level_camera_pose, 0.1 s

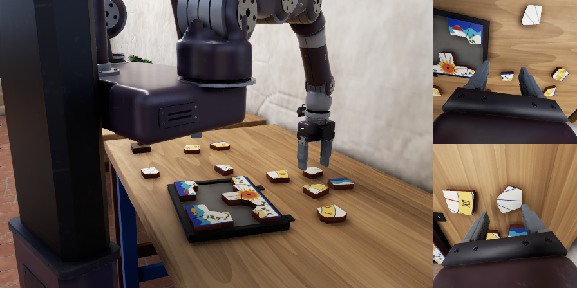R 279 386 1096, 0 100 -1, 89 1 47, 71. L -61 286 1080, 0 100 0, -26 0 96, 64. Base. Camera 431, 0 29 96, 100 -1 0
R570596524500600499589501547071 L485572520500600500474500596064 B500500500

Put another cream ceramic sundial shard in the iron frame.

R570597530501600500592500539071
